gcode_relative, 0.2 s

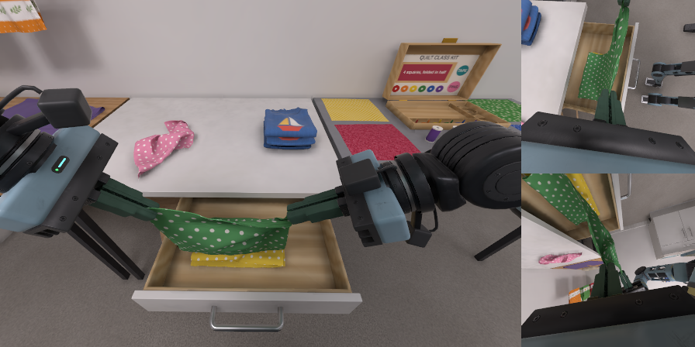R 410 -53 963, 10 84 -53, -99 11 -2, 2. L 403 159 979, 20 -50 -84, -97 1 -24, 2. Base. Head 0 42. Camera 232 0 1201, 74 0 -67, 0 -100 0

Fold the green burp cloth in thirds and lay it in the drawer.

T1 G91 G1 X1.1 Y-0.1 Z-2.0 A0.0 B0.0 C0.0 S1.4
T2 G91 G1 X1.0 Y1.0 Z-2.0 A0.0 B0.0 C0.0 S0.0
